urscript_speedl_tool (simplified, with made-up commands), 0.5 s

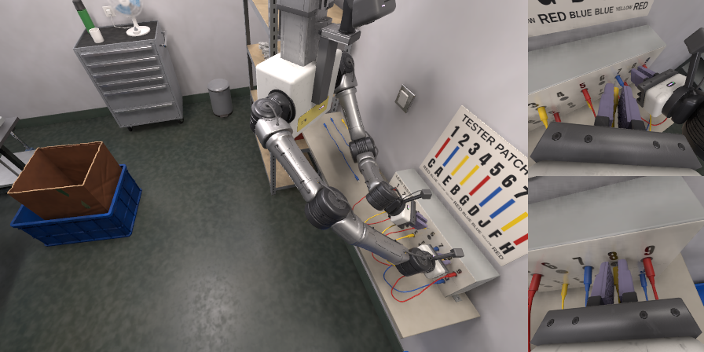R 586 863 319, 86 47 19, 22 0 -98, 11. L 515 778 418, 82 47 -34, -38 0 -93, 11. Base. Camera 1004, -2 77 64, 100 3 0

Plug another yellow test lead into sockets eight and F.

right: speedl(in_tool([-0.001, 0.001, -0.001, -0.01, -0.02, 0.00]), a=5)
right: rq_move(254)
left: speedl(in_tool([0.000, 0.000, 0.000, 0.00, 0.00, 0.00]), a=5)
left: rq_move(254)
set_base([0.000, 0.000, 0.000])
